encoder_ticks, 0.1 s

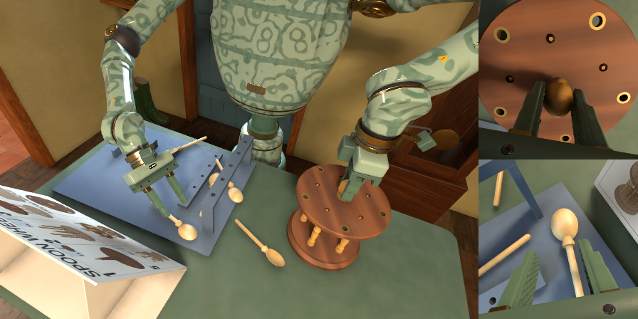R joints 55 26 -76 69 -99 47 -62, 533 -44 54, 20 67 -71, 96 -28 0, 44. L joints -57 131 36 110 118 -66 -16, 418 304 184, 0 0 -100, 99 14 0, 29. Torso joints 468. Camera 833 224 581, -68 -25 -69, -41 91 6
2677,2342,1187,2835,922,2586,1339,44,1395,3536,2462,3297,3396,1297,1864,29,468

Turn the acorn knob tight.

2677,2342,1187,2835,922,2586,1338,44,1389,3536,2463,3296,3392,1299,1650,0,468
